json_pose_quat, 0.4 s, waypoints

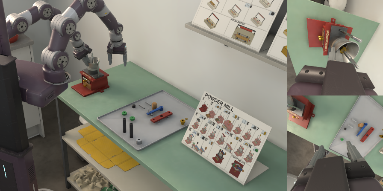R 470 -300 1143, 12 3 -99, 26 -96 0, 73. L 593 -17 1017, 32 -15 -93, 85 -40 36, 4. Base. Camera -1452 -1379 2276, 77 37 -52, 43 -90 0
{"right": {"position": [0.470, -0.300, 1.143], "rotation": [0.009, -0.989, -0.132, -0.064], "gripper": 0.073}, "left": {"position": [0.593, -0.017, 1.017], "rotation": [0.152, 0.829, 0.528, 0.098], "gripper": 0.004}, "base": [0.000, 0.000, 0.000]}

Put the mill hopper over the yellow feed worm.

{"right": {"position": [0.469, -0.300, 1.143]}, "left": {"position": [0.592, -0.017, 1.017], "rotation": [0.152, 0.830, 0.528, 0.099], "gripper": 0.000}}
